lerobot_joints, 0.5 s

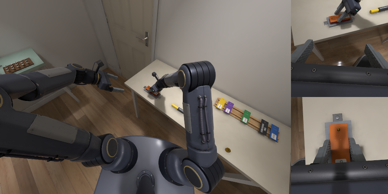R joints -34 58 -26 90 60 27 90, 570 40 36, 31 46 -83, 83 -55 0, 39. L joints 14 1 -8 115 37 53 79, 420 237 233, 43 -61 -67, -81 -58 1, 110. Torso joints 530. Base. Camera 43 12 683, 56 8 -83, 15 -99 0
{"right_j1.pos": -33.7, "right_j2.pos": 57.7, "right_j3.pos": -26.3, "right_j4.pos": 89.8, "right_j5.pos": 60.4, "right_j6.pos": 26.6, "right_j7.pos": 89.9, "right_grip.pos": 36, "left_j1.pos": 14.4, "left_j2.pos": 0.6, "left_j3.pos": -7.9, "left_j4.pos": 115.5, "left_j5.pos": 37.1, "left_j6.pos": 52.6, "left_j7.pos": 78.6, "left_grip.pos": 100, "t1.pos": 530.5, "forward.pos": 0.0, "left.pos": 0.0, "turn_left.pos": 0.0}

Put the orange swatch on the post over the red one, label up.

{"right_j1.pos": -37.8, "right_j2.pos": 59.7, "right_j3.pos": -31.5, "right_j4.pos": 87.4, "right_j5.pos": 56.3, "right_j6.pos": 30.6, "right_j7.pos": 97.3, "right_grip.pos": 32, "left_j1.pos": 14.4, "left_j2.pos": 0.6, "left_j3.pos": -7.9, "left_j4.pos": 115.4, "left_j5.pos": 37.1, "left_j6.pos": 52.6, "left_j7.pos": 78.6, "left_grip.pos": 100, "t1.pos": 530.5, "forward.pos": -0.1, "left.pos": 0.0, "turn_left.pos": 0.0}
